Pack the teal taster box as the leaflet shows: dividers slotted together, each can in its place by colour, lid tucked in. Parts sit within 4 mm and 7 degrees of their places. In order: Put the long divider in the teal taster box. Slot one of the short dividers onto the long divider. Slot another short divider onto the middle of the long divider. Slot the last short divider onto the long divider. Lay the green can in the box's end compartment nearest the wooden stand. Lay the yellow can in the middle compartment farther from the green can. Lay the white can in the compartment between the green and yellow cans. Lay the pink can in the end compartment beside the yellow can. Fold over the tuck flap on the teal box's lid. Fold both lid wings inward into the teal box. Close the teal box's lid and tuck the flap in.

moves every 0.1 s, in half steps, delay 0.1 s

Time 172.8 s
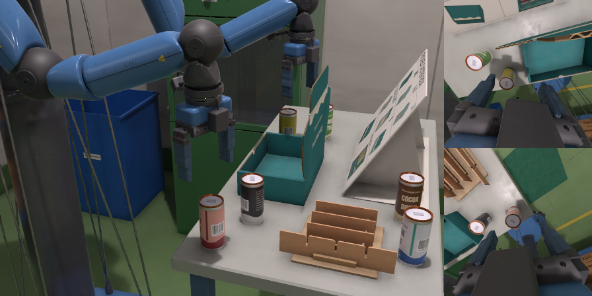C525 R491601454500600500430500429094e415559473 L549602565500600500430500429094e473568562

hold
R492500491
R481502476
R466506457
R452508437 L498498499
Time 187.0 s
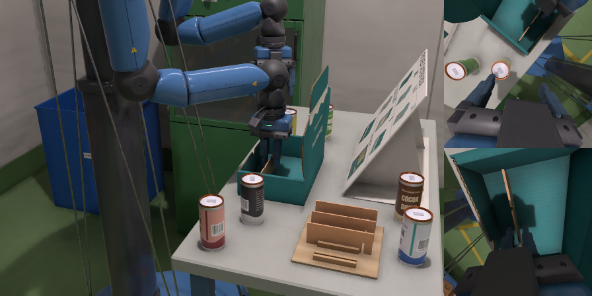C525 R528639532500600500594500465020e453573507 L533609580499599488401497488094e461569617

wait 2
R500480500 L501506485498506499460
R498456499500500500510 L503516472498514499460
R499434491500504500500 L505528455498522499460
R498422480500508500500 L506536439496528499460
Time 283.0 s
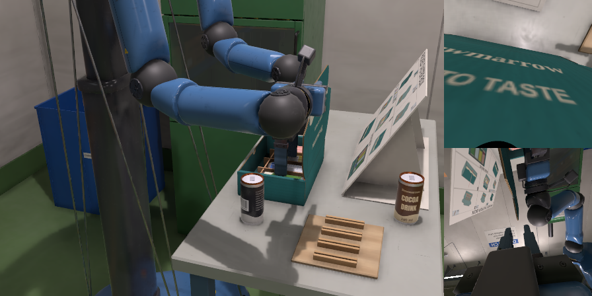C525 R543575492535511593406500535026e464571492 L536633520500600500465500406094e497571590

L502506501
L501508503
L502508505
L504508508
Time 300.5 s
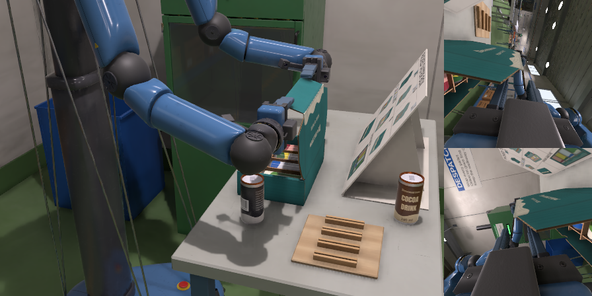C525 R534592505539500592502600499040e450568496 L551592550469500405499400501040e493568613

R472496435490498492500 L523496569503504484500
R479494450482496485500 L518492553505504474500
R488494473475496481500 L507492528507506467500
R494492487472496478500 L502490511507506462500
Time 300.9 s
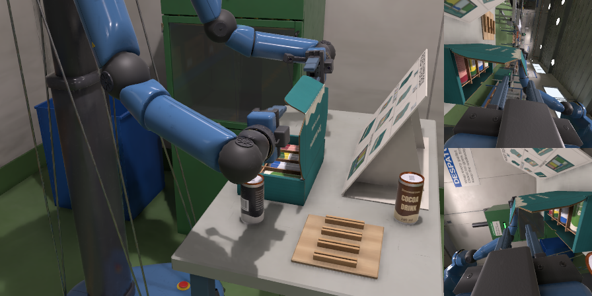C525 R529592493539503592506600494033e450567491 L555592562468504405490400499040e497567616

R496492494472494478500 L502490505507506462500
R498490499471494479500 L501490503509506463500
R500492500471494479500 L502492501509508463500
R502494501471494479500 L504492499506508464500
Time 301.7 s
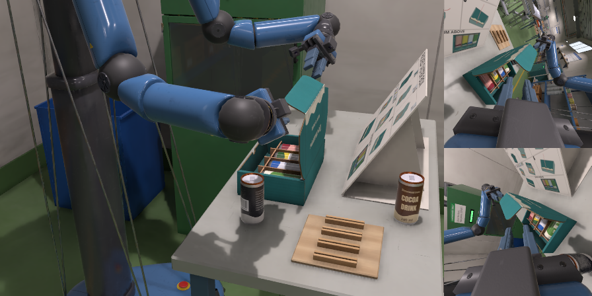C525 R528589490537531588538581456024e449568494 L557588565469533411438422493024e496567616

R507498492471490479500 L515500501508512465500
R510500491472488482500 L515502499510514465500
R510502491472488482500 L515502499510514465500
R510502489472486482500 L513504498509516467500
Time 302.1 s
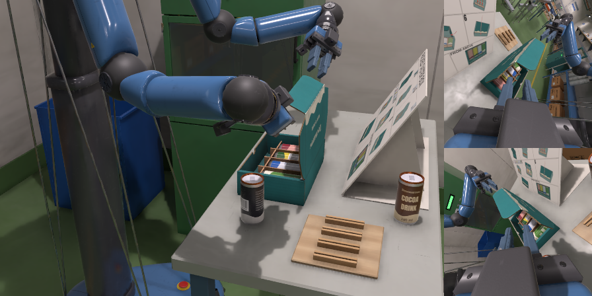C525 R530588488535545582555561443024e450568493 L560588565472548417417445496024e497567615

R510504491472486482500 L514506496510518470500
R511506491472484484500 L514508496510520470500
R513508494473482486500 L511508498510520470500
R512508496473482486500 L511508498512520470500
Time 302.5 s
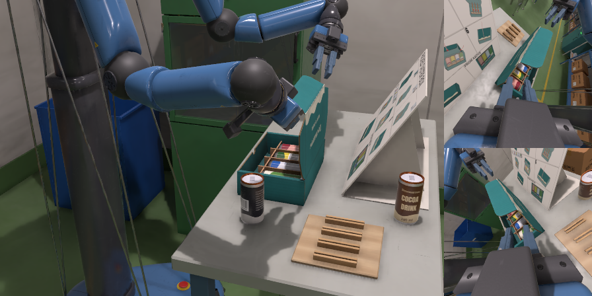C525 R532589486533558575569539439024e452567493 L563590564475561425406466505024e500566613

R510508495473482486500 L512510496512520470500
R510508495475480487500 L510508497512522470500
R510506495475478487500 L509508499512522472500
R510506497475478487500 L509506499512522472500
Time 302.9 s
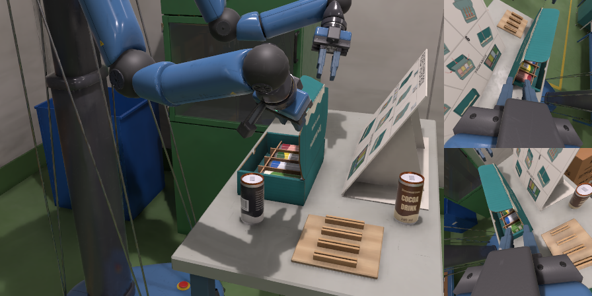C525 R535591485529569567581520444024e455566493 L566592563478573435402487518024e501565611

R510506497474478489500 L509504499513522475500
R508504494474480489500 L506502502511518480500
R506502494476480490500 L504502501506512487500
R503502497481484493500 L502500501
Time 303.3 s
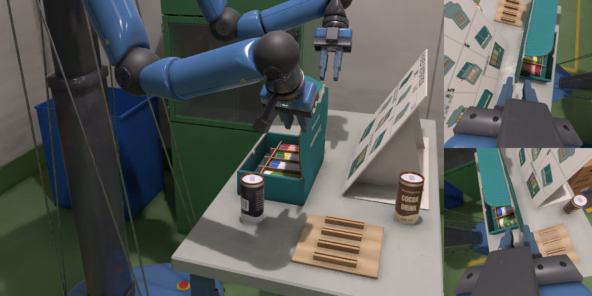C525 R537593484526578557590502456024e457565494 L568593563483582445406503533024e501565609

R503500499489490496500 L502498501501500498500
R501500498494496498500
R500498500498498499500
hold
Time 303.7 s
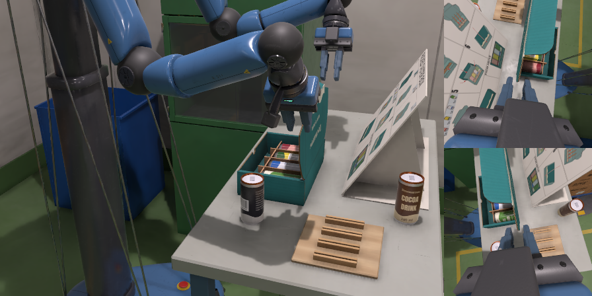C525 R538593483524583551593495464024e458565494 L568593563484583446407505535024e501565609

R500500500
R500502500 L498502499
R502512505500502500500 L496512492
R504524512500504500496 L493522485498500499496
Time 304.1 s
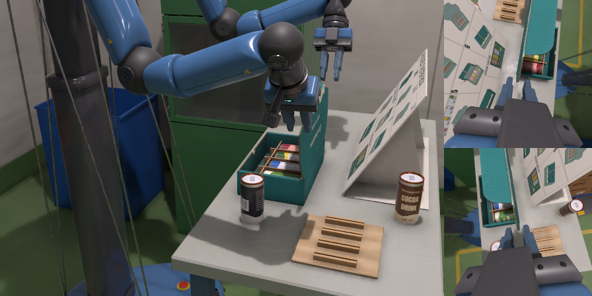C525 R538593483524583551593495465024e458565494 L568593563484583446406505535024e501565609

R506530519 L492528480
R508532520 L493532478501498498500
R509528518 L495530479
R506524515 L495524484
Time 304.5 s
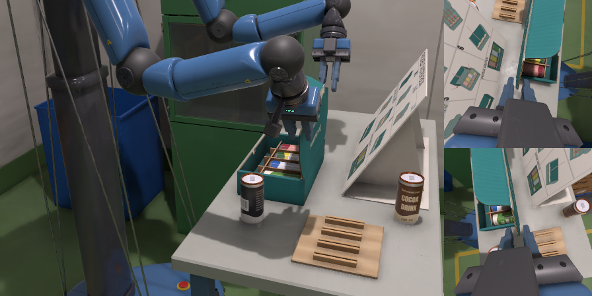C525 R540600487524583551593495463020e457566496 L567600559485583446406506535020e499566608

R504512508
R501504503 L499504497
hold
R497500501501500498480 L499500502500500500480
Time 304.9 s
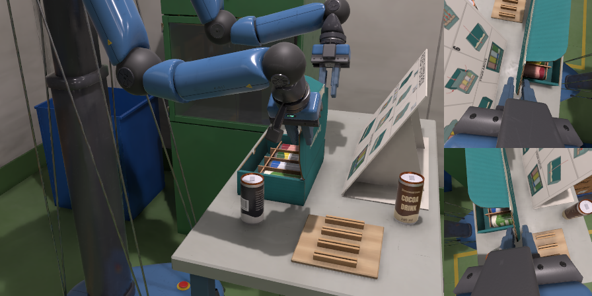C525 R540603489525583551593495463020e457566497 L566603557485583446406506534020e498566607

R498498499 L499498502
hold
hold
R503498499
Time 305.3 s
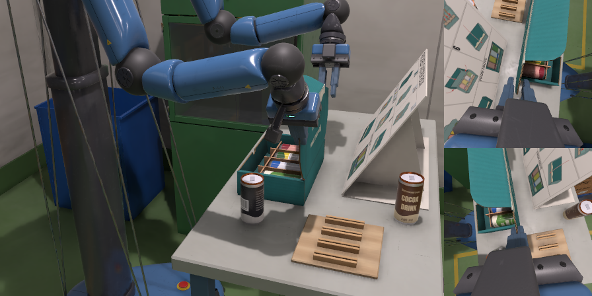C525 R540603489525582551593495464002e456566497 L566602557486583446406506534020e498566607

hold
hold
hold
hold
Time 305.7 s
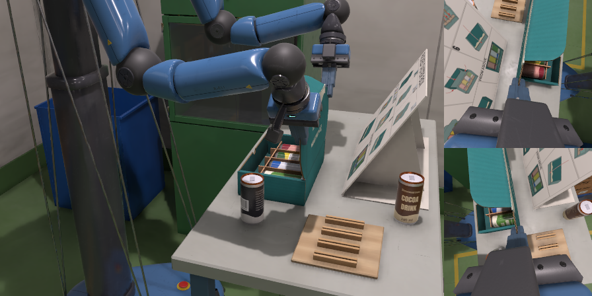C525 R540603489525582551593495464002e457566497 L566602557485583446406506534002e498566607

hold
R500498500498500499500
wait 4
R500496500
hold
hold
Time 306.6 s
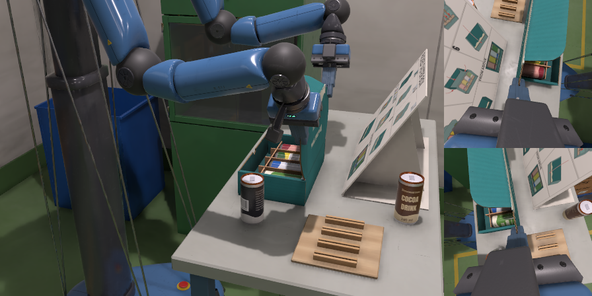C525 R540602489525583551593495464002e457566497 L566602557485583446406506535002e498566607

hold
R498498499499506497500 L497500501498496499500
R496498501499512497500 L496500501498488499500
R490498503499522496500 L490500503497478497500
R487498506499530496500 L486500504495470496500
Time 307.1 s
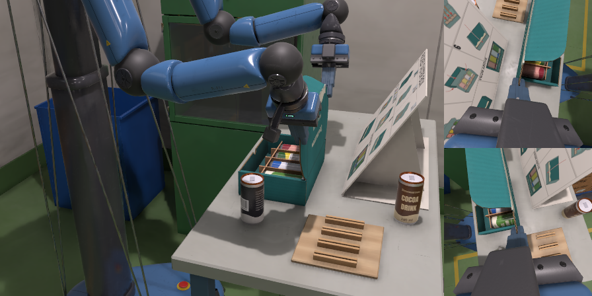C525 R540602489527582550591494460002e455567498 L566602557487583445405506531002e496567608

R485498507500534494500 L484500503495466496500
R485500507500536494500 L482500502494464498500
R486500510502538494500 L482502502494462498500
R486500510502538494500 L482502502494462498500
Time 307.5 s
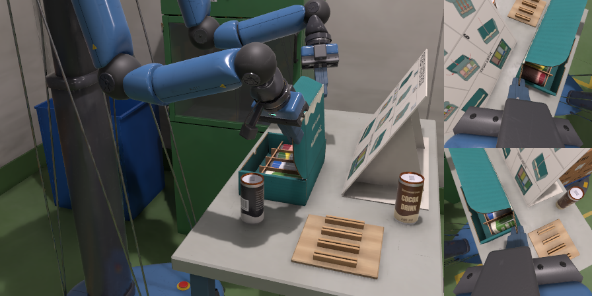C525 R538603490540581543580491441002e444571504 L563603558502581442401509510002e484571610

R488500511502538494500 L483502500494462498500
R488500511502538494500 L484502499492462497500
R488500511504538495500 L484502499492464497500
R490502511504538493500 L484502499492464497500
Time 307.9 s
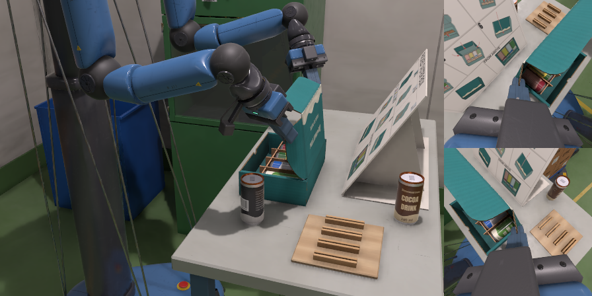C525 R535603493556578528557489418002e432573512 L560603558523578442403511476002e470573613

R490502511504538493500 L484502497492462497500
R490500511504536495500 L484502497492462497500
R491500514504536495500 L484502497490464499500
R493502514504538493500 L484504497490464499500
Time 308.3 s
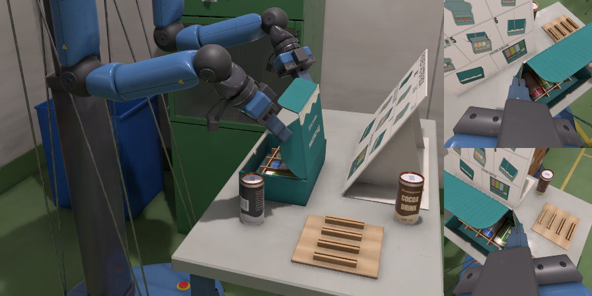C525 R533604495566574513531489405002e420573517 L556604557541574447415511449002e459573617

R494502513506538494500 L485502495491464497500
R494502513506536494500 L486502493490464499500
R494500513506536494500 L488502492490464499500
R495502513506536494500 L488504492490464499500
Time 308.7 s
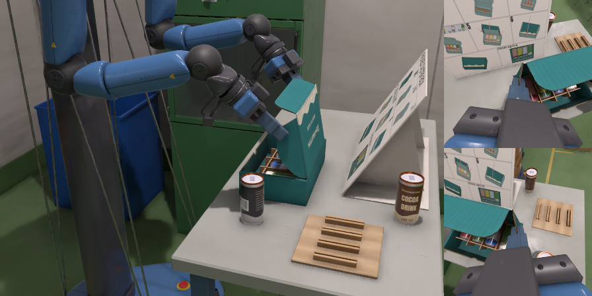C525 R531604498572570496502492400002e412572517 L553604556556570456432508427002e452572622

R497502514506536494500 L490502492490464499500
R497502514507536492500 L489504494488466498500
R494504513506532489500 L487506495487470494500
R490508511503524484500 L484510499487476489500
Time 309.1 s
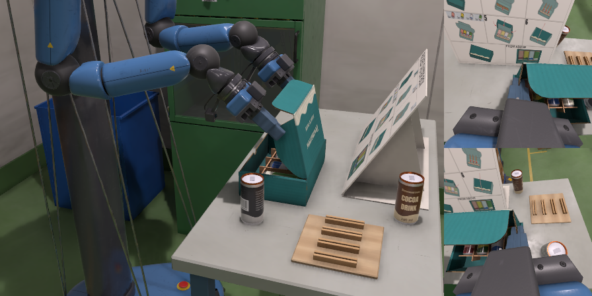C525 R531605500572567481477496403002e408571514 L551605555566567467452504412002e452572626

R480514510496514475500 L477516505486486478500
R471518509490506469500 L473522512485494470500
R470522509488502468500 L472524514486498466500
R472524507487502470500 L472526514486498468500
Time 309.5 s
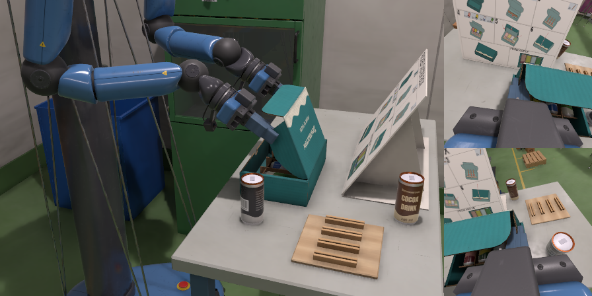C525 R527608503580551468463501407002e401569511 L547608555581552471466500406002e449570634

R477526507489502471500 L477528511487500470500
R481526506491502471500 L482528509489500471500
R484524505488502473500 L484528509489498471500
R486524504490502473500 L485528507488500473500
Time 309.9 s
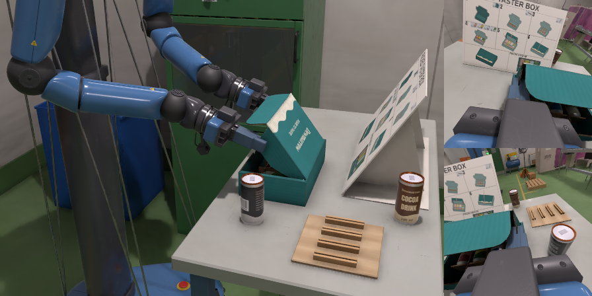C525 R522614505589528465463501407002e398568506 L542614557590528467466500406002e449568639

R490518503492500480500 L489522507490500480500
R495510502496500488500 L492514504494500487512
R497504501
hold
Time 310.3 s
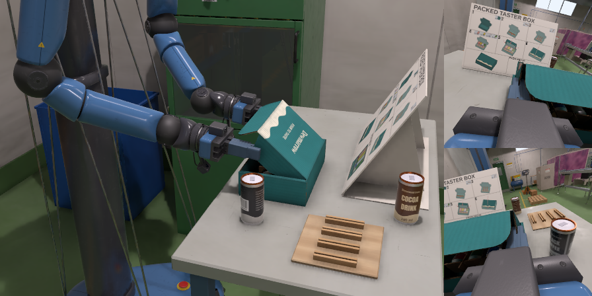C525 R520618506593510464464501407002e401569506 L539618558593511465465499406002e452569638

R499496502500500500500 L499502502
hold
R500498500
hold
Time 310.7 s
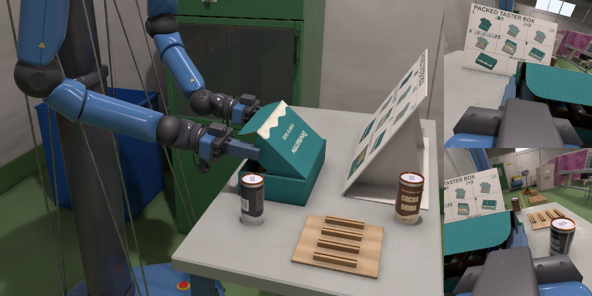C525 R519619506593511464463501407002e401569506 L539619558593511465465499406014e452569637

hold
hold
L480496508
L459494515500500500540
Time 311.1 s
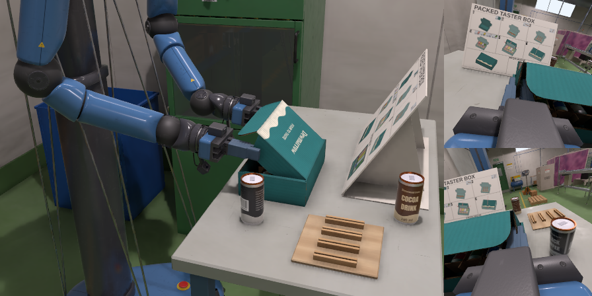C525 R519618506593511464463501407002e401569506 L539619558593511465465499406014e452569637

L440496520508506503500
L435498518517512506500
L447492512525518508500
L466484501529520508500
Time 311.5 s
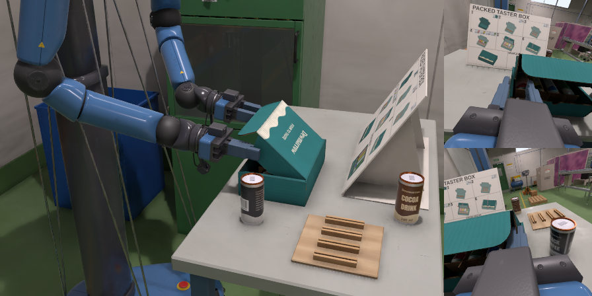C525 R519619506593511464464501407002e401569506 L526618562590517461459506409044e454566648

L479478495529520508500
L484476492530522510500
L486474491530522510500
L489472488529520508500
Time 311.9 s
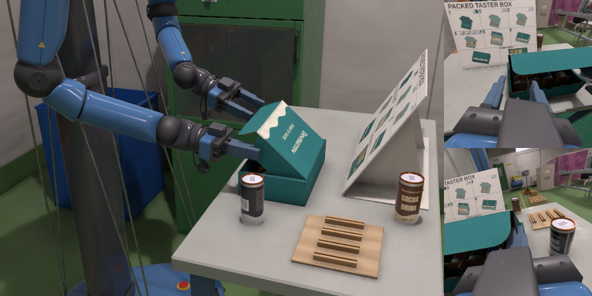C525 R519619506593511464463501407002e401569506 L521613561582533453445522420054e450561657

L492474487527520507500
L494478485525520508500
L496482486525520508500
L498482482523522508500
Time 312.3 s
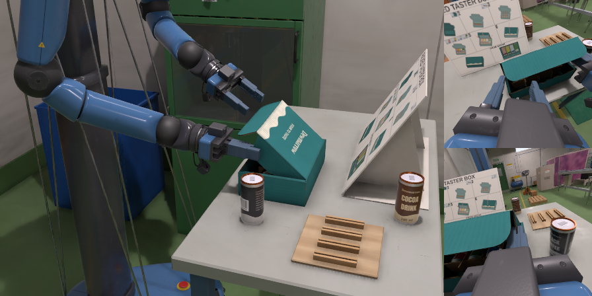C525 R519619506593511464463501407002e401569506 L520608558572548449432532434054e444560658

L500482481525522508500
L501482479526524509500
L501484479526526511500
L501484479526526511500
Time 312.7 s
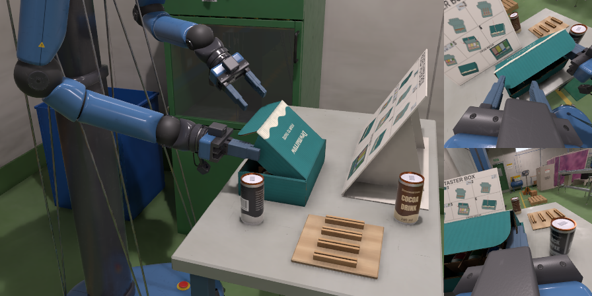C525 R519619506593511464463501407002e401569506 L520604554559562448420538453054e440562652

L501482479528528512500
L501482479528528512500
L503484480526526509500
L504484482526524509500
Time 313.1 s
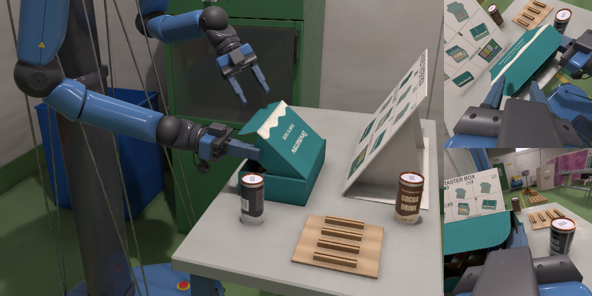C525 R519619506593511464463501407002e401569506 L520600550543576452410537478054e444567640

L504484482526524511500
L504484482526526511500
L504486482526526511500
L505488480526524511500
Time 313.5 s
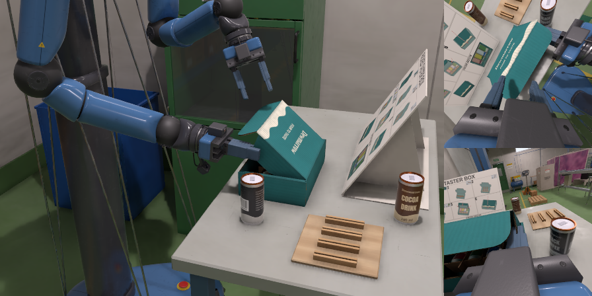C525 R519619506593511464463501407002e401569506 L521597546530586460406533500054e454572627

L505492480526524509500
L505500480526524509500
L507516479524522510500
L509532480518518508500
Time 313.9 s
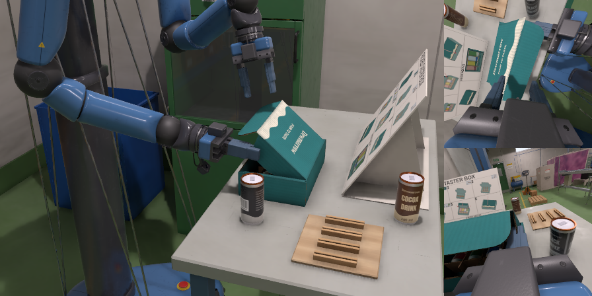C525 R519619506593511464464501407002e401569506 L522596541516596475406522526054e466573613

L507542486509510503500
L503542491504504501500
L503538492
L504530493
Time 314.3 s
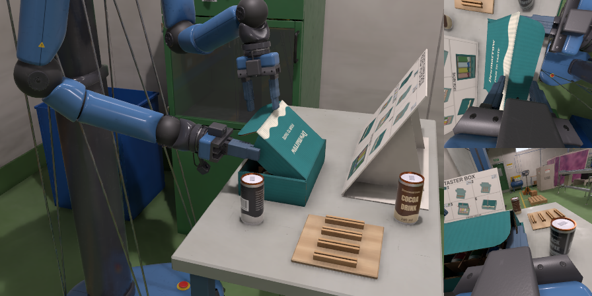C525 R519619506593511464464501407002e401569506 L524605538511598481408517534054e470573608

L503518497
hold
hold
hold
R502498501500500500512
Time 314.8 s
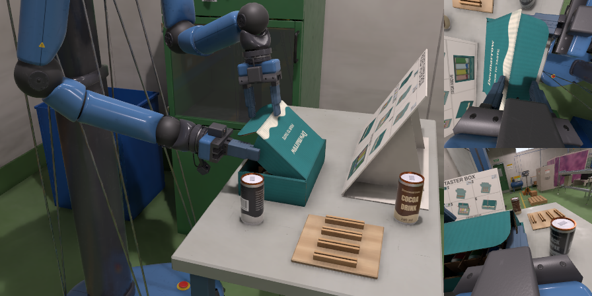C525 R519619506593510464464501407002e401569506 L524608537512597481408518534054e470573608

hold
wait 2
R500498500
hold
R488500504
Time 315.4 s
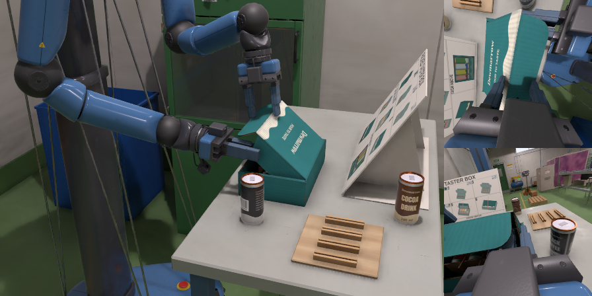C525 R520618506593510464464501407014e401569506 L524608537512597481408518534054e469573608

R471498511
R449494506502500505500
R432492489506500515500
R438484477510500527500
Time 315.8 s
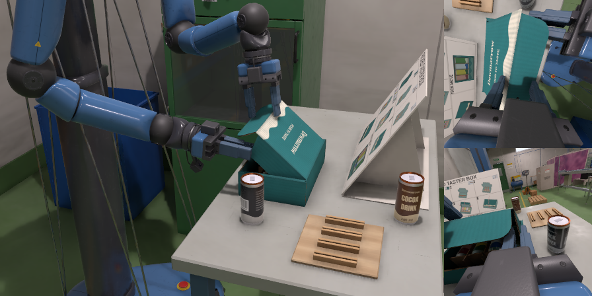C525 R513618507592512464463501407014e397567501 L524608537512597481408518534054e470573608

R464468475512500532500
R491456482511498529500
R509456492511496525500
R520462498511496523500
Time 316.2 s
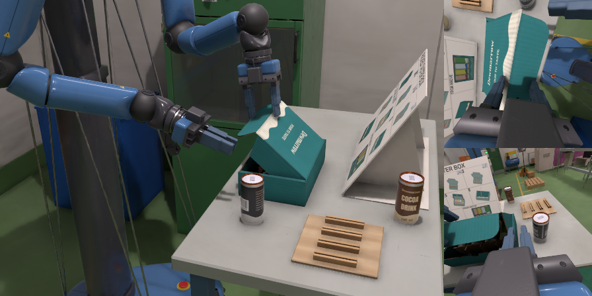C525 R505612502588534466464501407014e383561501 L524608537512597481408518534054e470573608

R527466503512494521500
R534470505511492523500
R544472509512488525500
R552480514516486527500
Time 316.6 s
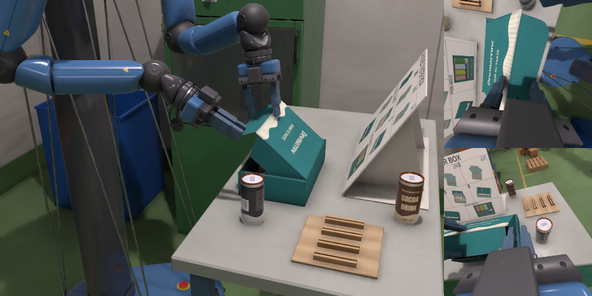C525 R510604502582551473467503406014e384562509 L524608537511597481408518534054e470573608

R559488518517484529500
R563500520519484532500
R565510520519484532500
R566518518517484529500
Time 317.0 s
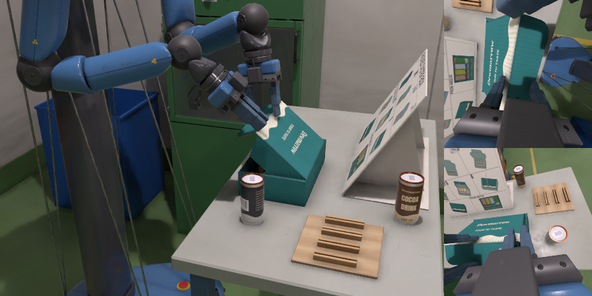C525 R523601506570570489476509403014e402570515 L524608537511597481408518534054e469573609

R563524520517484529500
R561528519519484530500
R561530519517484529500
R561532519517484531500
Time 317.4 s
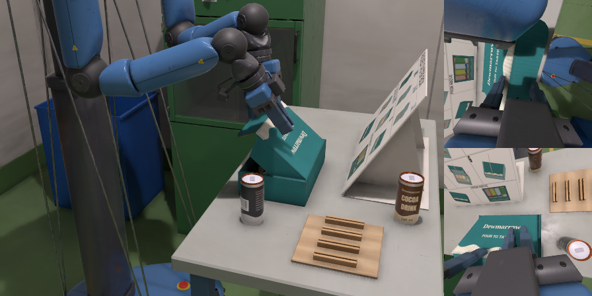C525 R537606510553584508485518403014e428573514 L524608537511597481408518534054e469573609

R559534518517484531500
R559538518517486529500
R559546520517486529500
R549554517516486527500
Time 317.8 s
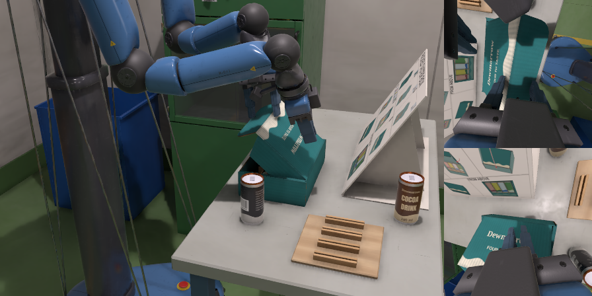C525 R551614514530592524491528405014e454569510 L524608537511597481408518534054e469573609

R536560512512490519500
R521558507507494511500
R508552503502498505500
R497544501
